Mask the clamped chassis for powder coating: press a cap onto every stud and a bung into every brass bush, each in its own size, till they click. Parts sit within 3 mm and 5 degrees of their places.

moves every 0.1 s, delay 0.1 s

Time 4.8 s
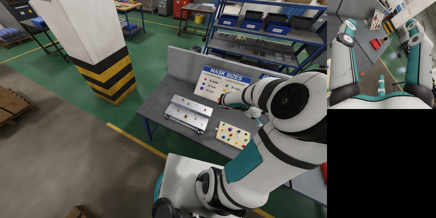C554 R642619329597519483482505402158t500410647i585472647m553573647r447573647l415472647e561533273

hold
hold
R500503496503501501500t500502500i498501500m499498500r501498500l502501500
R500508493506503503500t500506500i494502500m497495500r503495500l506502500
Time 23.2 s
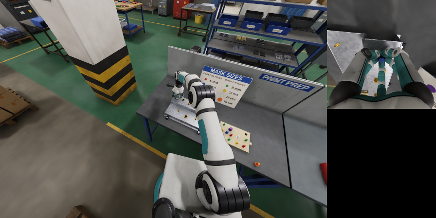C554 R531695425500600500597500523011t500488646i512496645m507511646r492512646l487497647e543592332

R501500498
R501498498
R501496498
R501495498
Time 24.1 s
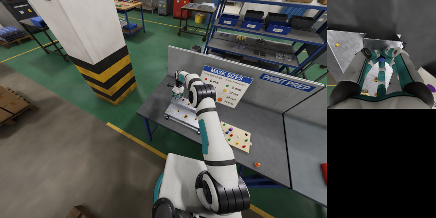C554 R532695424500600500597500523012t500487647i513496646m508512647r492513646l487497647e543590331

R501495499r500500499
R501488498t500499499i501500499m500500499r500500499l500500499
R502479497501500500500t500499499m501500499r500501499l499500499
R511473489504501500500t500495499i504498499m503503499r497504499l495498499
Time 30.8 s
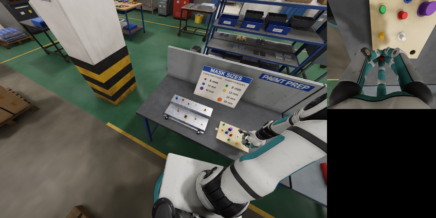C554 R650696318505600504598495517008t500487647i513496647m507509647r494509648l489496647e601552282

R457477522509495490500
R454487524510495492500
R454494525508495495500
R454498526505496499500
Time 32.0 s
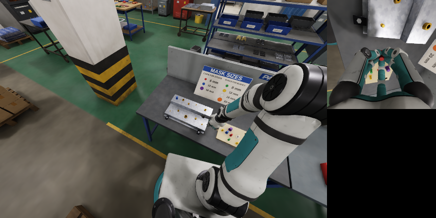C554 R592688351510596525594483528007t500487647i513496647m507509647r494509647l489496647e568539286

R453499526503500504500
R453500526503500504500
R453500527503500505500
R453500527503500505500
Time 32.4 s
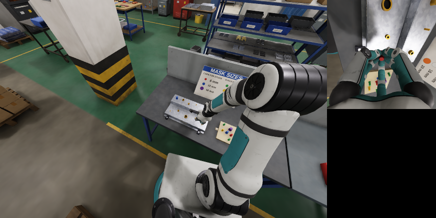C554 R571688362505596528595487528007t500487647i513496647m507509647r494509647l489496647e561541290

R453499527503500504500i492502496l507504496
R454499526502500504500
R454499526499499504500
R454499527496499504500
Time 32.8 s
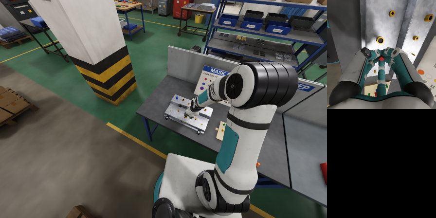C554 R551688374500595531596491527007t500487647i513495647m507509647r494509647l489496647e553543296

R454499527491499502500
R455500527487498501500
R456501527485497499500
R458503525485496499500
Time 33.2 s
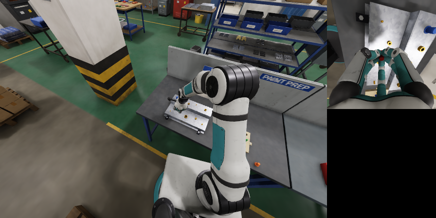C554 R530688385498599516595497530007t500487647i513495647m507509647r494509647l489496647e545550304

R464507520488496499500
R472510515493497499500
R484510509497498499500
R494509503
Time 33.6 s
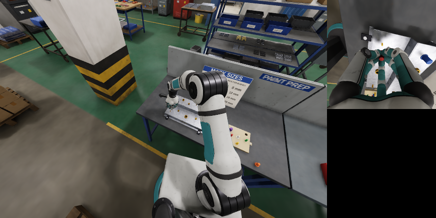C554 R516692393500600500594500535007t500487647i513495647m507509647r494509647l489496647e537563315

R500506500
hold
hold
Rt500507496i493503496r505491495l507503496
hold
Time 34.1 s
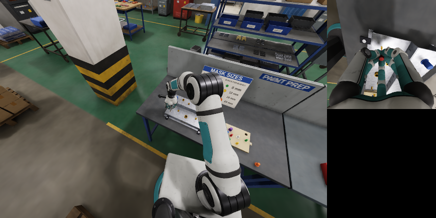C554 R515694394501600500593499536007t500487647i513495647m507509647r494509647l489496647e535566317

hold
hold
R502499498
hold
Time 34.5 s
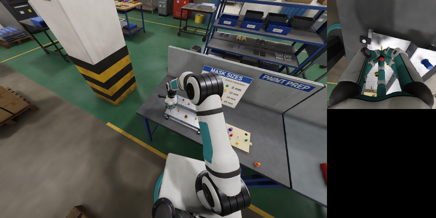C554 R515694394501600500593500536007t500487646i513495647m507509647r493508648l489497647e536566317

hold
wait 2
Rr507492494l507501496
hold
hold
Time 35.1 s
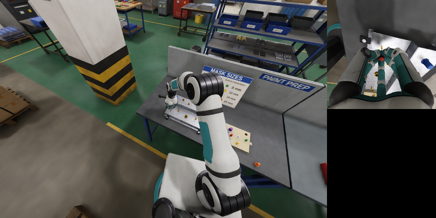C554 R516694393500600500593500536007t500487646i513495647m507509647r494508648l489497647e536566317

R501504499500500499500
R501510499499500497500
R501512499
R500510499500500499500
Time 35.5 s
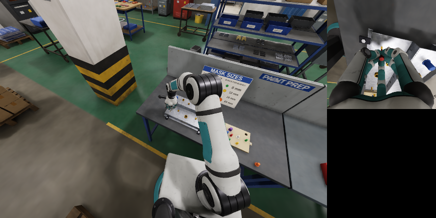C554 R516696394503600499593498536007t500487646i513495647m507509647r494508647l489497647e535568318

R501507499
R501504499
R501503499
R500503499
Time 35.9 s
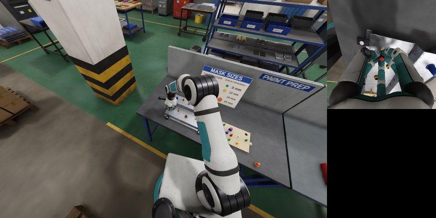C554 R516700394504600499593497535007t500487646i513495647m507509647r494508647l489497647e534570320

Rm494494495r507492494l507501497
hold
hold
R501503499t500509495i488504493m492491493r510489491l511503494
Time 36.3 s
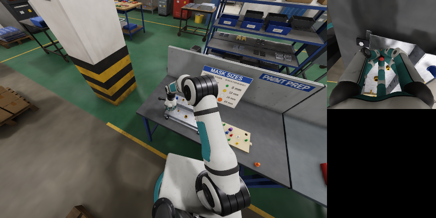C554 R516701394504600499593497536007t500487647i513495647m507509647r494508647l489496647e534571320

R501508499t500511494i487505492m491489492r511488490l512503493
R501509499i486505492
R501507498l512503493
R501506498r511487490
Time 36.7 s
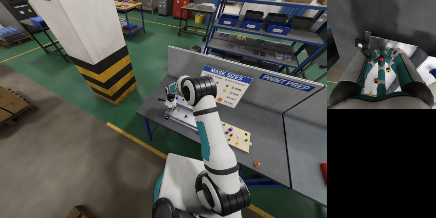C554 R516704394504600499593497536007t500488646i513496646m507509646r494508647l490497647e534573321

R501507498
hold
hold
R501503499
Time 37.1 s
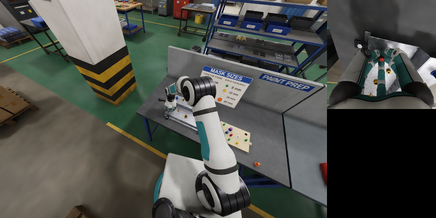C554 R516705394503600500593497536006t500488646i512496646m507509646r494508647l490497647e534573322

R501500499
R501498499
R501496498
hold
R500496499
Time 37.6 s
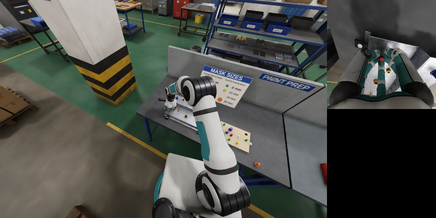C554 R516705394503600499593497536007t500488646i512496646m507509647r494508647l490497647e534573321

Rr512488490l512501493
hold
Rt500508496i490503494m493492494r509491493l509501495
R501497499t500503499i496501498m497497498r503497498l503501499
R501498499t500499500i501500500m500501500r499500500l500501500
R501497499l499500500
R501495499t500499499m500501499r500500499
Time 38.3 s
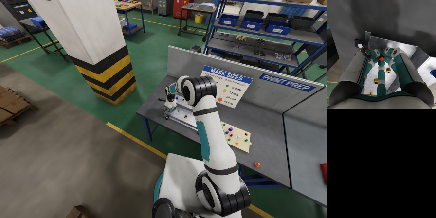C554 R516704393503600499593497536010t500486647i514495647m508510647r493510648l488497648e534573321

R501488499i501500499m501501499r500500499l499500499
R503480497t500497499i503499499m502502499r499502499l498499499
R513473491503501501500t500494500i506498500m504505500r496506499l493498499
R525472483507502502500t500498500i502499500m501502500r498503499l497499499
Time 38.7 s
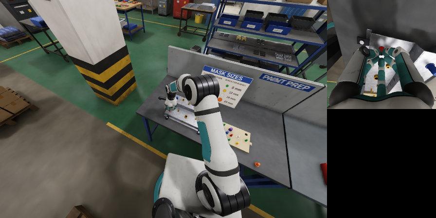C554 R517698393503600500593497535013t500484646i515495646m509512646r492511647l486496647e535570319

R536478477512503503500t500497501i503499501m502503501r497505500l496498500
R542487474515502504500t500497500i503499500m502504500r497504500l496498500
R544494472516501503500
R545497472515501501500
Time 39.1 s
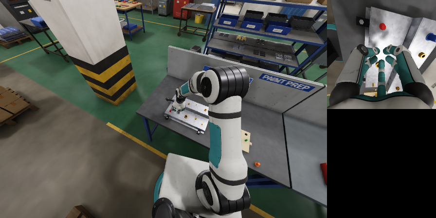C554 R534690383498598522595495531025t500479646i520493646m512517646r488516646l481494646e545551305

R545499472510500499500
R546499472505500498500
R546499472501499497500
R547499472498499496500
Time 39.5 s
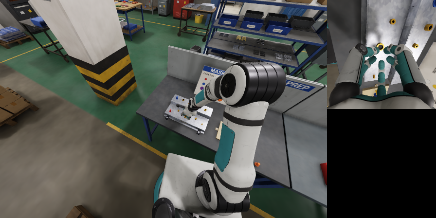C554 R552690373499595531595491531027t500478646i521493646m512518646r487517646l479493647e552546299

R547500473496499496500
R546499473496499496500
R546499472497499496500
R547499472497499496500
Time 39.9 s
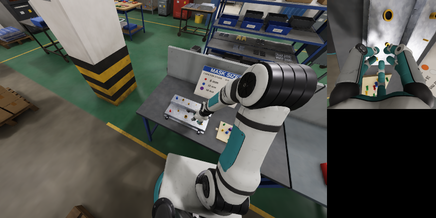C554 R571690362504596527593487533027t500478646i521493646m512518646r487517646l479493647e560543294

R547500472497499496500
R547499473497499496500
R547499473498500497500
R547499473498500497500
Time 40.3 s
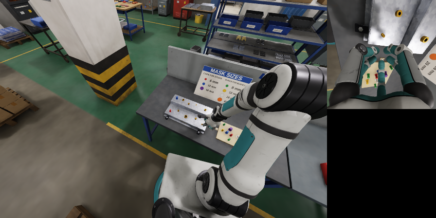C554 R591690351509597524592483535027t500478646i521493646m512518646r487517646l479493647e568541289

R547500472498501496500
R546500472498502497500
R546499473496503498500
R547499473494504500500
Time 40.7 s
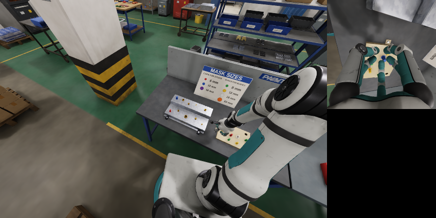C554 R611690340512597521592481534027t500478646i521493646m512518646r487517646l479493647e576541285

R548501473492505503500
R547503474491506506500
R545507475490506507500
R542511477491506507500
